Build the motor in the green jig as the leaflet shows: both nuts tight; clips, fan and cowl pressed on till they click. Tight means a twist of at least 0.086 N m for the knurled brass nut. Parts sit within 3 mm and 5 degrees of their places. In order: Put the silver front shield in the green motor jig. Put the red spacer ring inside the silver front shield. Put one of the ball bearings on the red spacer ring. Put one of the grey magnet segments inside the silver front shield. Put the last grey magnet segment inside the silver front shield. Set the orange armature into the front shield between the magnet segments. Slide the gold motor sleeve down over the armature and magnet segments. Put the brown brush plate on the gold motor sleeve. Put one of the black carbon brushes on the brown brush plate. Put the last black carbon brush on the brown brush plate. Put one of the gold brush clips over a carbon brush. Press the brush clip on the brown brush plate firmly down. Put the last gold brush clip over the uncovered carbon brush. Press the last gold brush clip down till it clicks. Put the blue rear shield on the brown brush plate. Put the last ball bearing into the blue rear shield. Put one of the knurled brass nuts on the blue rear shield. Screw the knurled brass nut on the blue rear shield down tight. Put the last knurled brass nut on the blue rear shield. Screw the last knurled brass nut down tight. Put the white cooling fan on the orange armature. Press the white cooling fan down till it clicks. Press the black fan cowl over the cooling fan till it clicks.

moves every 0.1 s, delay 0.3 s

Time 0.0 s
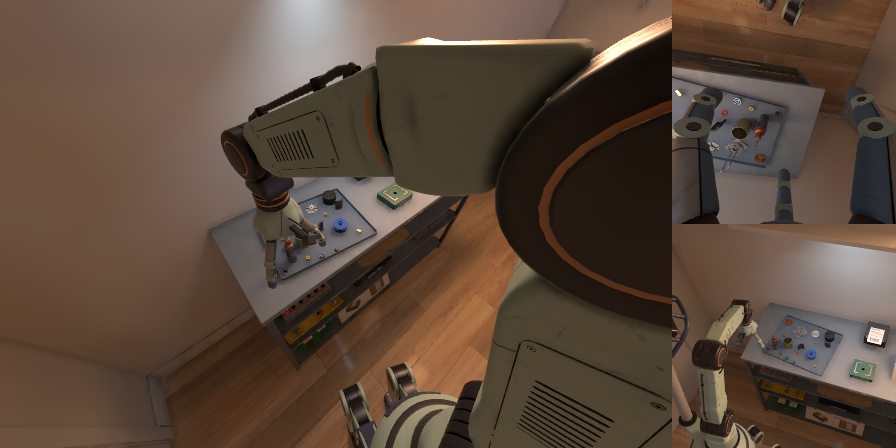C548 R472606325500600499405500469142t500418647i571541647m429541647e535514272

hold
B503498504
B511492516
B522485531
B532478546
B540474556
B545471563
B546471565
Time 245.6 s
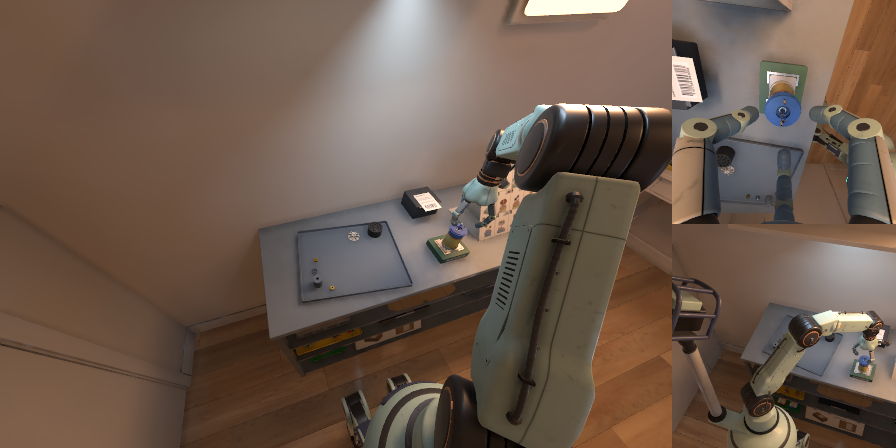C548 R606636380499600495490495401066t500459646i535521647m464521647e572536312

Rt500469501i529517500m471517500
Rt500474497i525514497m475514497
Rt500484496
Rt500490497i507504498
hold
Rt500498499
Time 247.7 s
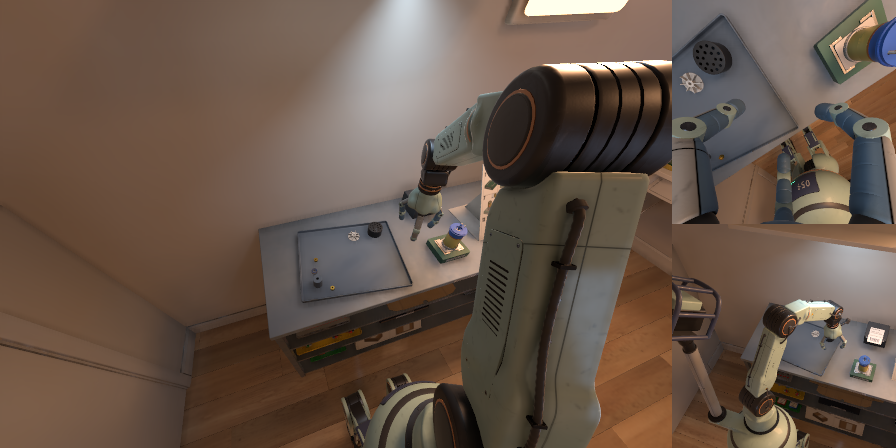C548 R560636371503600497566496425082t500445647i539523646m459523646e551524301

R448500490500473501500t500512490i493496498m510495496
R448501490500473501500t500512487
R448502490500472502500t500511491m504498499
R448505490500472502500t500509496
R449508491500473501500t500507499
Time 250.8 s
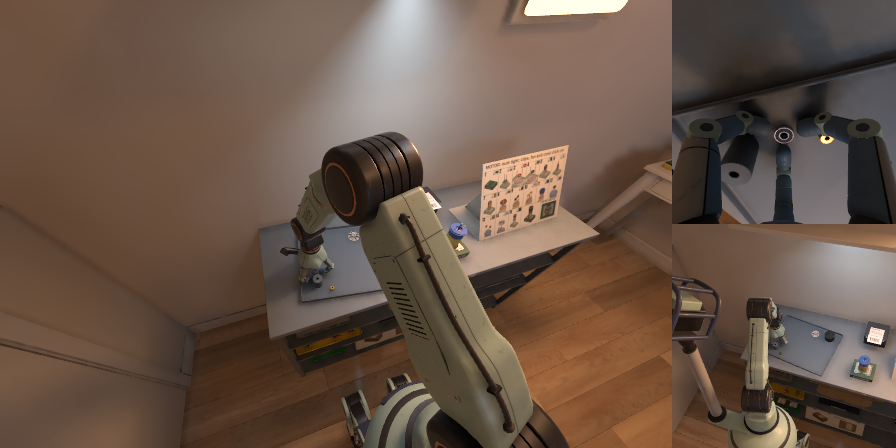C548 R480679354500600500555500583030t500476633i520512632m480511633e511546312

Ri496498500
Rt500501500i499500500m501500499
Rt500504496i493496495m508496494
Rt500509493i487493490m514492489
Rt500507494i489493491m512493491
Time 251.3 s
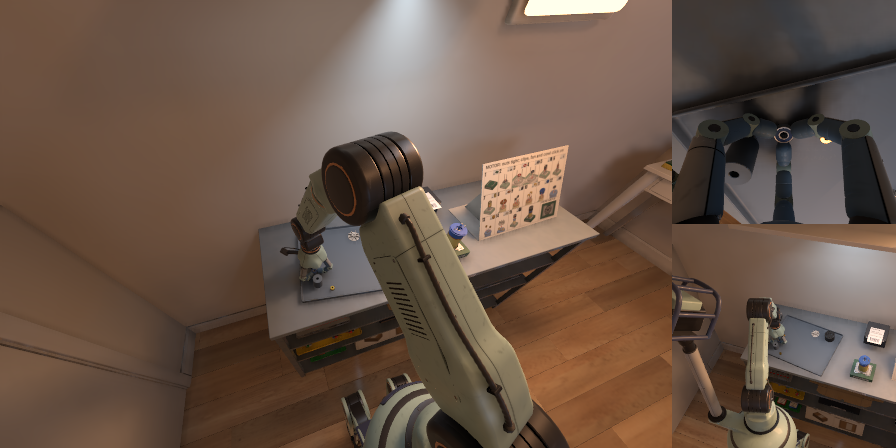C548 R480679354500600500555500583018t500482633i515508633m486508633e511546312

Rt500507496m511494493
Rt500507495m511493492
Rt500508495i488493491m512493492
hold
hold
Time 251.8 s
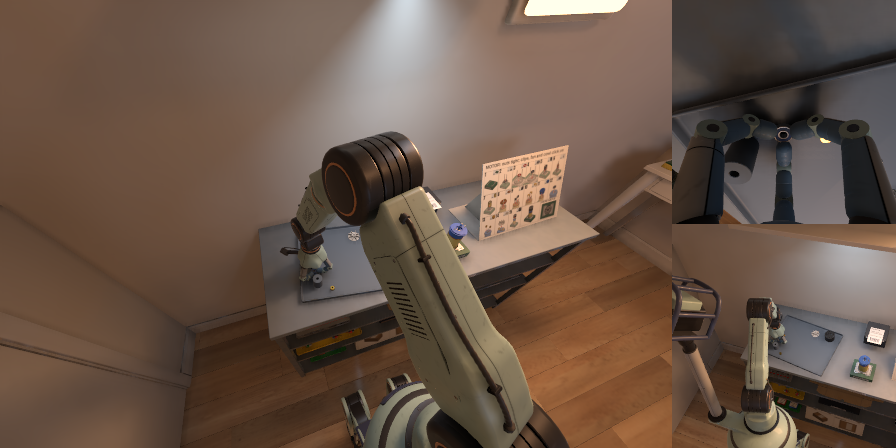C548 R480679354500600500555500583016t500483632i514508632m487508632e511546312

R500500500
R500495500m511493492
R500490500i489493492
R500487500t500507495m511494492
R500489500t500507496m510494493
R500493500
hold
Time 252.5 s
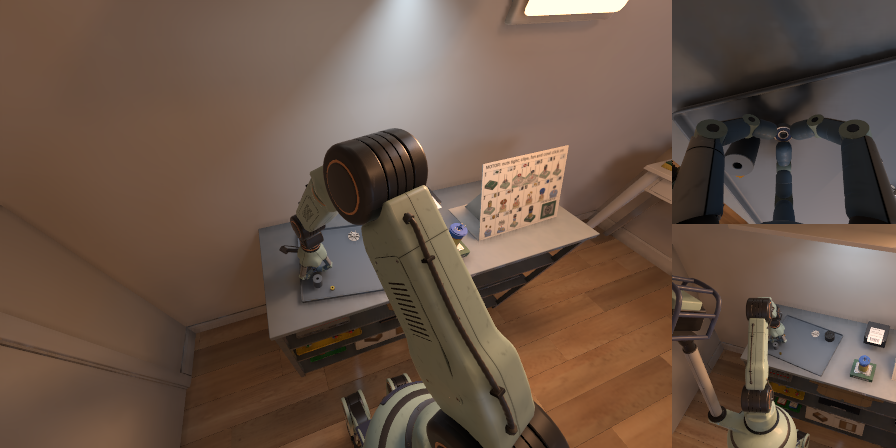C548 R480676354500600500555500583016t500483632i514508632m487507632e512544311

hold
R500500500i490494493
R500498500
R500490500
R502479500499501500500t500506496m509494494
R507465501
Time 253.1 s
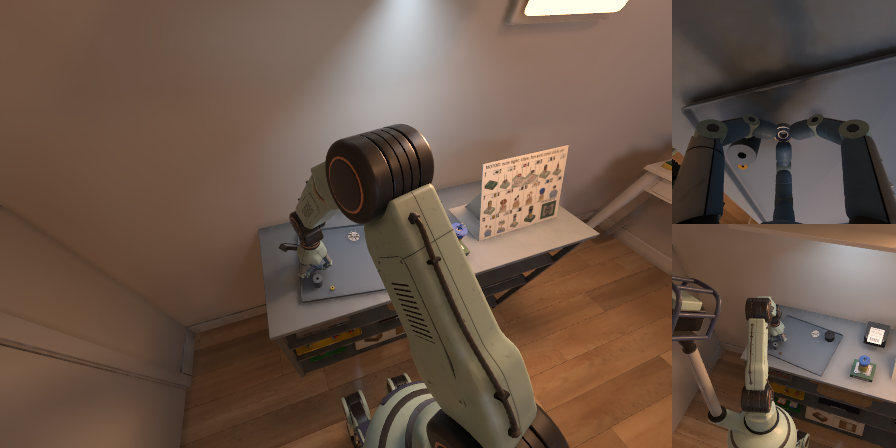C548 R480673354500600500555500583016t500483632i514508632m487507632e513542310

R513455503500502500500
R521453504
R529456506500502499500
R537463507
R543469509499502499500
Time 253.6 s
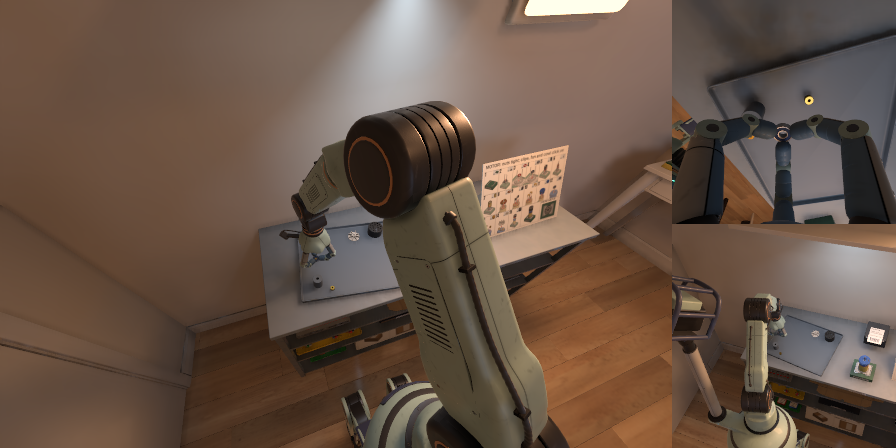C548 R484656355499600500557500582016t500482632i514508632m487507632e518534304

R547476510i492494494m509495494
R550481510500502500500
R553487510500502499500
R552491510500502499500
R553494511
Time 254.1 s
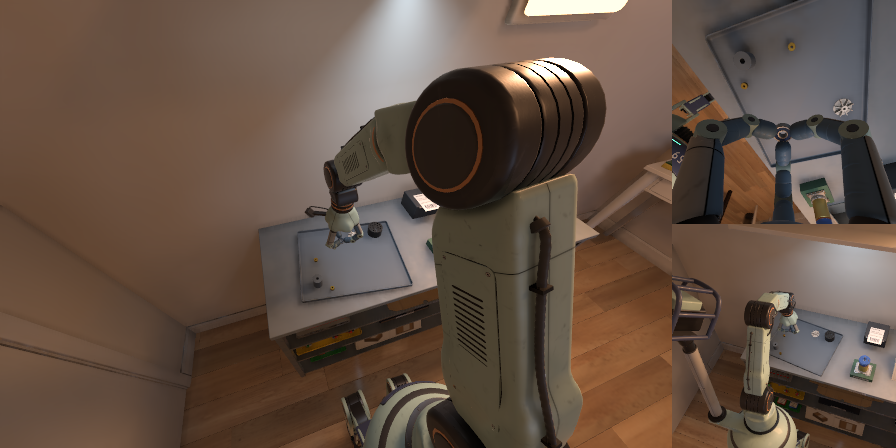C548 R506639359500600500560500580016t500482632i514508632m487507632e532524296

R554497510500501499500
R553499510500502499500
R553500511500502499500
R553500511500502499500
R553500510
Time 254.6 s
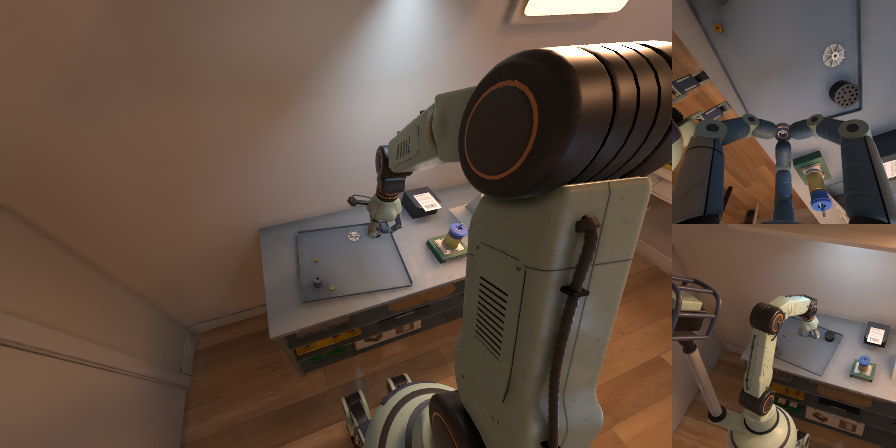C548 R535635365499600500562500578016t500482632i514507632m487507632e542521295

R554500510500502499500
R554500511500502499500
R553500511500502499500
R553500510
R554500511500502499500
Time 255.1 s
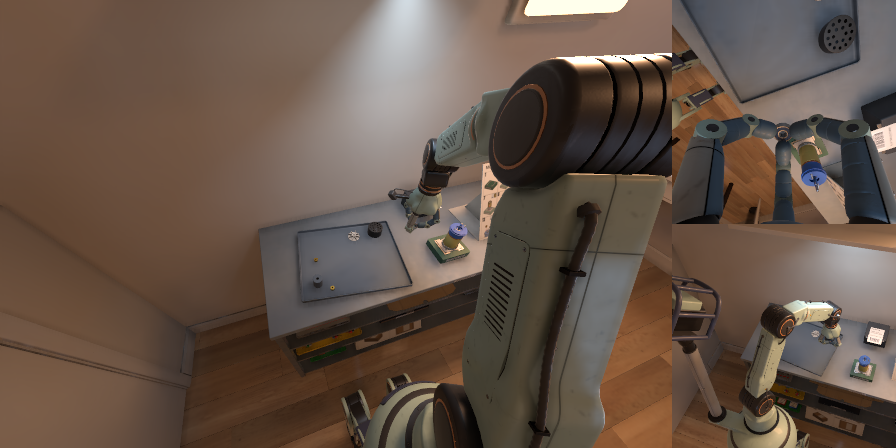C548 R564635371499600500565501576016t500482632i514507632m487507632e552523300

R554500511500502499500
R553501510500502499500
R550503509
R533510506i492494493
R517514504m508496494
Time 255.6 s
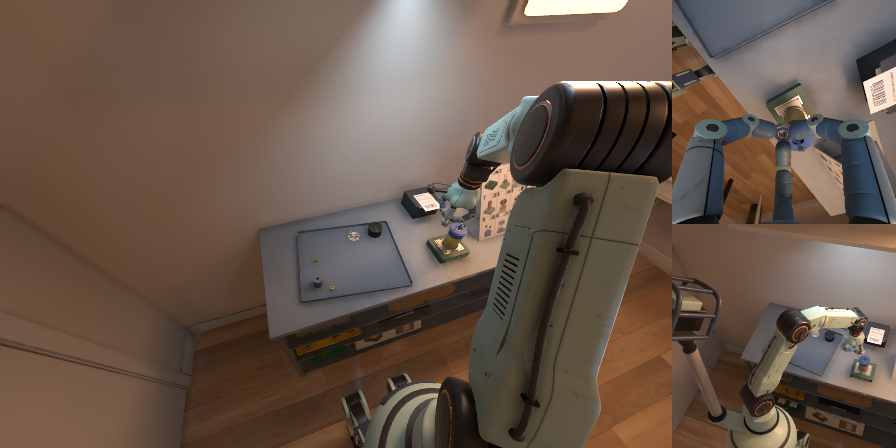C548 R593635378499600499567501574016t500482632i514507632m487507632e564529306

R505510502
R501503500501501499500
hold
R500500500i491493493m508495494
hold
